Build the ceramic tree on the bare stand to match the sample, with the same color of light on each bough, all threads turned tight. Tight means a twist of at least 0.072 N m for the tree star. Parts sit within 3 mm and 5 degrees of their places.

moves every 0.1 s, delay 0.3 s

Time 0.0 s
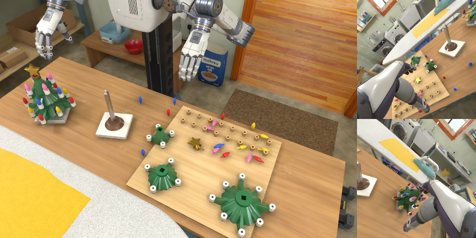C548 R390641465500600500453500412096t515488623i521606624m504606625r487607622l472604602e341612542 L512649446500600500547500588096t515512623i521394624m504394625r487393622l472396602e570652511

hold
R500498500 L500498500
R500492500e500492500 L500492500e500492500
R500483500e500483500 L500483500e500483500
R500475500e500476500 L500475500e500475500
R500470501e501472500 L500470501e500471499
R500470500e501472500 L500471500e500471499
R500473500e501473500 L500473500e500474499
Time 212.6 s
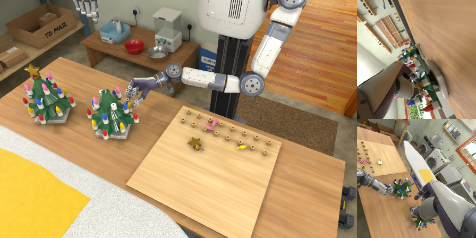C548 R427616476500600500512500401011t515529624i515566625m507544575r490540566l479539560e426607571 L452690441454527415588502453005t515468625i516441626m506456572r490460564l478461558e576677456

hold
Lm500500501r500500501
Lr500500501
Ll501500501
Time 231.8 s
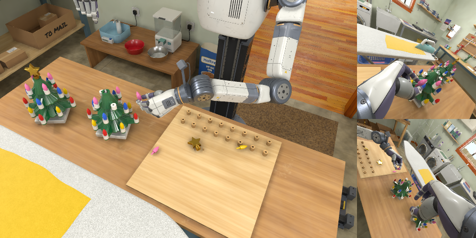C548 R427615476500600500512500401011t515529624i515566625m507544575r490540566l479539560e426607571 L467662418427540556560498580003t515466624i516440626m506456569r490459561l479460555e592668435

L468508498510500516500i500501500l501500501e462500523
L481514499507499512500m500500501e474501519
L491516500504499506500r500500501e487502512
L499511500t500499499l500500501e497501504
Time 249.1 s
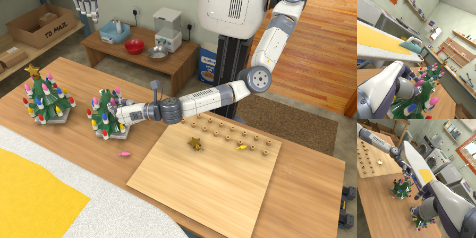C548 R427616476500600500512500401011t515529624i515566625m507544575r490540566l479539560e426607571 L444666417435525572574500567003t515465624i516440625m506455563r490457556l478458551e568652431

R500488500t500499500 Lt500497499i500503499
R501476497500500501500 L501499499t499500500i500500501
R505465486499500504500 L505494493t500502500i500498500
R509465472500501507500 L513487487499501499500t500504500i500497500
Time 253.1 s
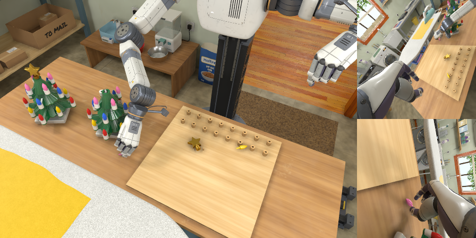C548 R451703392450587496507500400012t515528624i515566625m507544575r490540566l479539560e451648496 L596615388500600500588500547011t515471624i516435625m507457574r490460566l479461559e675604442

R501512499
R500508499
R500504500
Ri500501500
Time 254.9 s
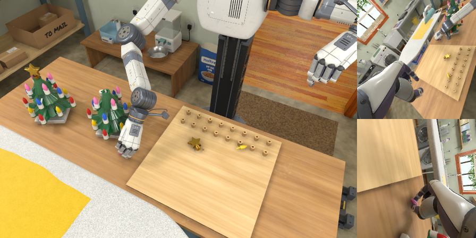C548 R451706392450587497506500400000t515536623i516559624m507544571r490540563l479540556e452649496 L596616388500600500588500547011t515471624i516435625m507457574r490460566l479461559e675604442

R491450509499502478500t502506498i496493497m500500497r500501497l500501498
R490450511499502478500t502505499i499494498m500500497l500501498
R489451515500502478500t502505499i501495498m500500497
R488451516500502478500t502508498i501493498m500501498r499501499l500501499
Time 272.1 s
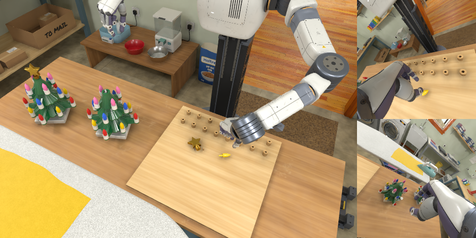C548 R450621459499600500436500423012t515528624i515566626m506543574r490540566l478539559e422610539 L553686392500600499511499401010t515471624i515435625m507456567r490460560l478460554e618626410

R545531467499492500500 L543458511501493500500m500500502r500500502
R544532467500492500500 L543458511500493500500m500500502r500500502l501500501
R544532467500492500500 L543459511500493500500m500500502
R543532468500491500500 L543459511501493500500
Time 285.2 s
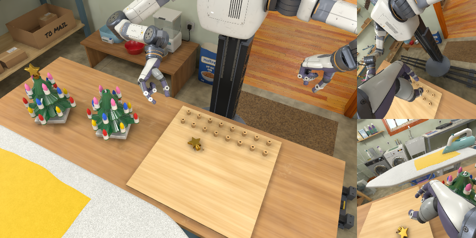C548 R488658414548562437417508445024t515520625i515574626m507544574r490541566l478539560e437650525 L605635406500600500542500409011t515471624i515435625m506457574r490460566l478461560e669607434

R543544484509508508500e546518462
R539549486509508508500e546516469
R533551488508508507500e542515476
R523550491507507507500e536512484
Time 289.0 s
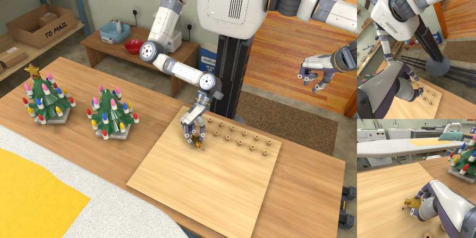C548 R518701403519583448406500465012t515527624i516564625m507544566r490540559l479540553e474668496 L605636405500600500542500409011t515471624i515435625m506457574r490460566l478461560e669607434

R480475506506488516500l500501499
R477476507506487517500
R476476507506487516500
R475476507506487516500
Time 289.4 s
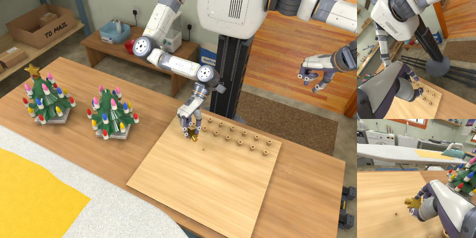C548 R513692404510589456414485452013t516526624i515564626m507545564r490542557l478541552e468661493 L605636405500600500542500409011t515471624i515435625m506457574r490460566l478461560e669606434

R475477507506488516500e474474502
R474477507505488517500e473472504
R473477508506488516500
R473478508506488516500
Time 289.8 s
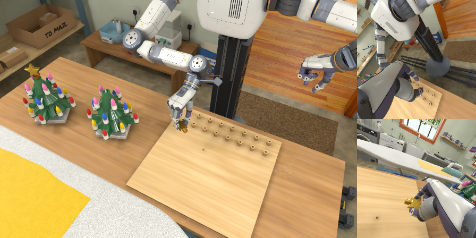C548 R503683407497593464428473436014t516526624i515564626m507545563r490542557l478541551e458653493 L605635406500600500542500409011t515471624i515435625m506457574r490460566l478461560e669607434

R472478509506488516500
R472479509506488516500
R471478509506487516500
R471479509506487516500e476471516
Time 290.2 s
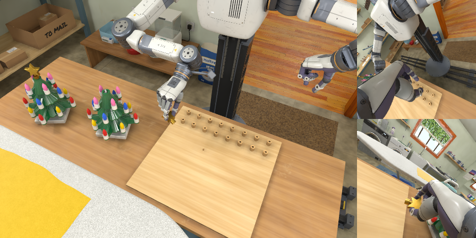C548 R492674411481593469446464424014t516526624i515564626m507545563r490542557l478541551e449643495 L605635406500600500542500409011t515471624i515435625m506457574r490460566l478461560e669606434

R471480509505487516500e477470518
R471480509505488516500
R471481509506488516500
R471481510506488516500
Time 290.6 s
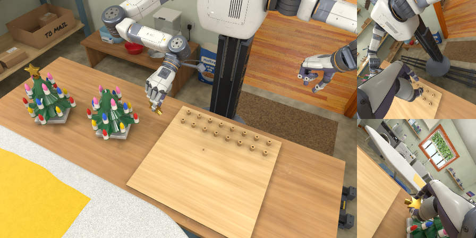C548 R480666414466590472469461413014t516526624i515564626m507545563r490542557l478541551e439633500 L605636406500600500542500409011t515471624i515435625m506457574r490460566l478461560e669607434

R470481510506488516500
R470481510505488516500
R470482510505488516500
R471484510506487516500e487477530
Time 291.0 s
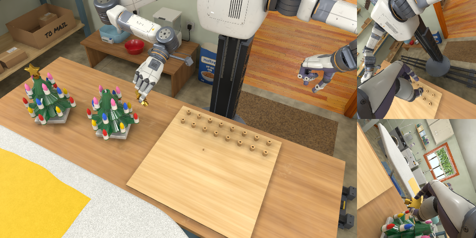C548 R469658418452583472492464407014t516526624i515564626m507545563r490542557l478541551e432623509 L605635405500600500542500409011t515471624i515435625m506457574r490460566l478461560e669607434

R470485510506487516500
R470485510505488516500
R471487510505488516500
R472488510506488516500
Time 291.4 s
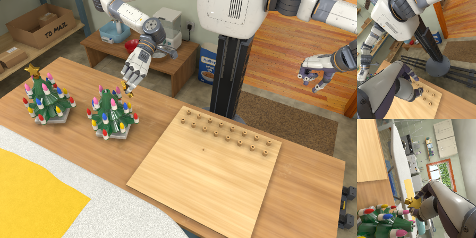C548 R457651422440574468515471405014t516526624i515564626m507545563r490542557l478541551e426615520 L605635406500600500542500409011t515471624i515435625m506457574r490460566l478461560e669607434

R472490509506488516500
R474494509506488516500
R478500508505488515500
R484506506505489513500
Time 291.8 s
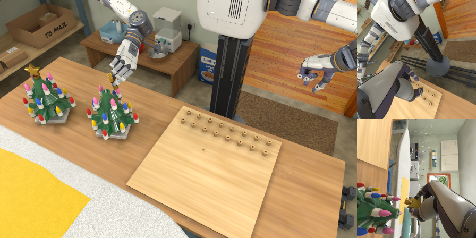C548 R445646425431562463535484408014t516526624i515564626m507545563r490542557l478541551e423609532 L605635406500600500542500409011t515471624i515435625m506457574r490460566l478461560e669607434

R491512503503493509500
R497513501
R500511500
hold
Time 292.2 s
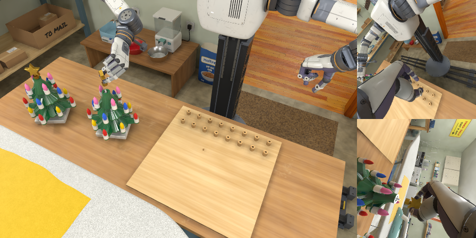C548 R437646428426551456550498413014t516526624i515564626m507545563r490542557l478541551e422607541 L605635406500600500542500409011t515471624i515435625m506457574r490460566l478461560e669607434

hold
hold
R500502500500499501500
R501504499499497502500
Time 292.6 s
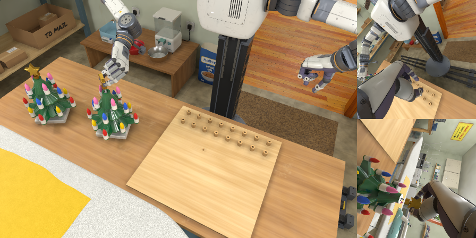C548 R437649428426550455551499414014t516526624i515564626m507545563r490542557l478541551e422608541 L605635405500600500542500409011t515471624i515435625m506457574r490460566l478461560e669607434

R501507499e500500500
R500507500t499509498r499501500
R500506500
R500506500
R500504500
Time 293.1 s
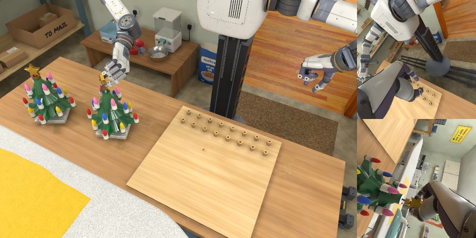C548 R437650428426548453553500415014t516526624i515564626m507545563r490542557l478541551e422609542 L605636405500600500542500409011t515471624i515435625m506457574r490460566l478461560e669607434

R500502500500501500500
R500500499500508500500t500509498i501490497
R501500497500515500500t501511498i502488497r500500499
R501500496500520500500t500509498i502489497
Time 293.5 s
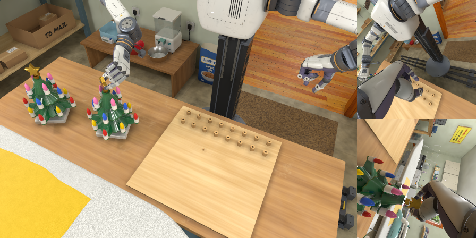C548 R437653427426548453553499415013t515527624i515564626m507545563r490543557l478541551e422609541 L605635405500600500542500409011t515471624i515435625m506457574r490460566l478461560e669607434

R501500496500521500500t500508498i502491498
R501500496500522500500i501491498
R500500496501522500500
R500500496501521500500e511502461
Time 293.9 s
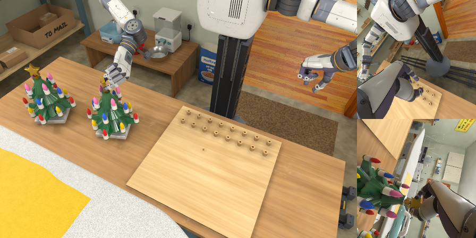C548 R437652427420548465540499408013t515527625i515564626m507545563r490543556l478541551e423611534 L605635406500600500542500409011t515471624i515435625m506457574r490460566l478461560e669607434

R500500496500521501500e512500462
R500500496500521501500e513502464
R499500497500520500500
R499500498500514500500
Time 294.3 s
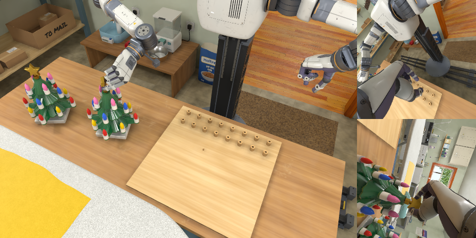C548 R437652427413549489512499401014t516526624i515564626m507545563r490543556l478541551e426613520 L605635406500600500542500409011t515471624i515435625m506457574r490460566l478461560e669607434

hold
hold
hold
hold
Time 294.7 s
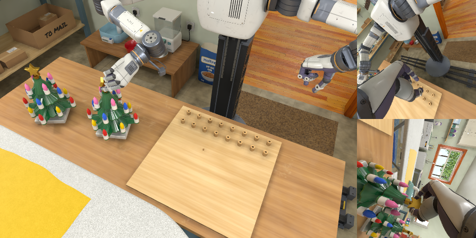C548 R437652426413548511488499401014t516526624i515564626m507545563r490543556l478541551e430614508 L605636405500600500542500409011t515471624i515435625m506457574r490460566l478461560e669607434

R500500500t500507499i501493498
Rt500502500i500497500
Rt500499500i500501500
Rt500497500i500503500
Rt500495500i500505500
Rt500483500i500519499m500498503r500499502l500500503
Rt500487500i500516499m500498507r500498506l500499503
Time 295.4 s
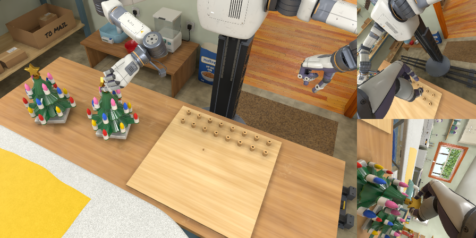C548 R437652426413548512486499401015t516526625i515565626m507545563r490543556l478541551e431614508 L605635406500600500542500409011t515471624i515435625m506457574r490460566l478461560e669607434

Ri500510499m499499509r500500505l501498506
Rt499499500r500499503
Rm500501504r500500502l500500503
R501498500r500500502l500500502
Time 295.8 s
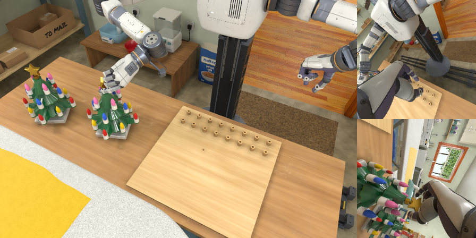C548 R437652426413548512486499401035t515513625i515581626m507543566r490541559l478541553e431614508 L605635406500600500542500409011t515471624i515435625m506457574r490460566l478461560e669607434

R507491499m500500502r500500502l500500502
R514483498500500499500r500500502
R514481497501500494500r500500502
R510485497502501489500
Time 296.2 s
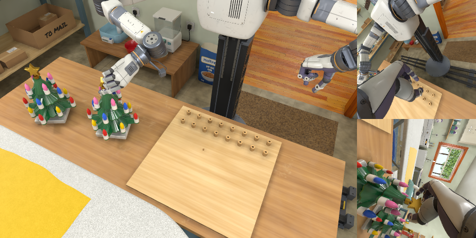C548 R437652426413548512486499401037t515511625i515583625m506544573r490541563l478540558e431614508 L605635406500600500542500409011t515471624i515435625m506457574r490460566l478461560e669607434

R503489496502503483500r500499501
R499492495502503480500
R496493494502503479500
R496494493503503478500e497494505
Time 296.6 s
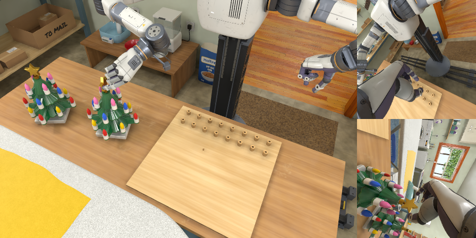C548 R442646425417554512486501401037t515512625i515583625m506543574r490541565l478539559e431612506 L605636405500600500542500409011t515471624i515435625m506457574r490460566l478461560e669607434

R496494492503503478500
R496494492502504478500
R495496492502504478500
R495497492502503478500
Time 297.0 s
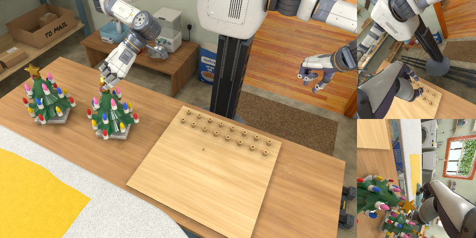C548 R442645424435574518483509402037t515512625i515583625m506543574r490540566l478539559e431610507 L605635406500600500542500409011t515471624i515435625m506457574r490460566l478461560e669607434

R494498492503503478500
R494498493502503479500
R494498493502503479500
R495500493502503479500
